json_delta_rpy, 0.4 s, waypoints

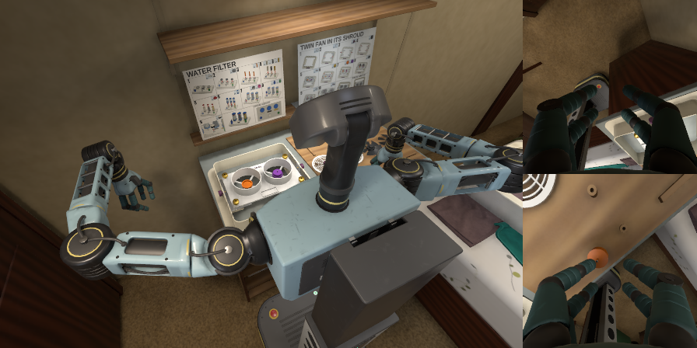R 270 -447 79, 0 0 -100, -67 -74 0, 34, tips 19 -25 131, 19 25 131, -19 25 131, -19 -25 131. L 456 447 179, -8 -15 -98, 86 -50 0, 32, tips 19 24 131, 19 -24 131, -19 -24 131, -19 24 131. Base. Camera -195 244 828, 66 -24 -72, -39 -92 -6

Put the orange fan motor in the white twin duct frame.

{"right": {"position": {"x": -0.1, "y": -0.4, "z": -0.3}, "rotation": {"roll": 0.1, "pitch": 0.0, "yaw": 0.4}, "thumb": {"thumb_x": 0.0, "thumb_y": -0.1, "thumb_z": -0.3}, "index": {"index_x": 0.0, "index_y": 0.3, "index_z": 0.1}, "middle": {"middle_x": 0.0, "middle_y": -0.5, "middle_z": -0.3}, "ring": {"ring_x": 0.0, "ring_y": 0.5, "ring_z": -0.3}}, "left": {"position": {"x": 0.2, "y": -1.1, "z": 0.6}, "rotation": {"roll": 0.0, "pitch": 0.1, "yaw": -0.5}, "thumb": {"thumb_x": 0.1, "thumb_y": -0.2, "thumb_z": -0.2}, "index": {"index_x": 0.0, "index_y": -0.1, "index_z": -0.1}, "middle": {"middle_x": 0.0, "middle_y": 0.2, "middle_z": -0.7}, "ring": {"ring_x": 0.0, "ring_y": 0.1, "ring_z": 0.0}}, "base": {"forward": 0.0, "left": 1.0, "turn_left": 2.4}}
